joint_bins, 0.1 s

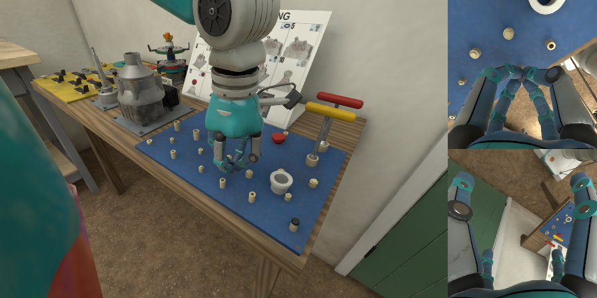R joints 121 70 -78 96 127 -109 -32, 383 -249 1301, 0 0 -100, 0 100 0, 126, tips 0 -73 123, 72 0 123, 0 72 123, -72 0 123. L joints 65 64 -86 131 -112 73 8, 317 237 867, 1 0 -100, 24 -97 0, 8, tips 0 9 122, 10 0 123, 0 -12 123, -10 0 122. Torso joints 482. Base. Head 47 37. Camera 135 64 1089, 54 58 -61, 73 -68 0

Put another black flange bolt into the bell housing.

128 128 128 128 128 128 128 255 128 128 128 128 128 128 128 128 128 128 128 128 126 144 129 131 133 123 114 0 128 128 128 128 128 128 128 128 128 128 128 128 128 128 128 128 128 128
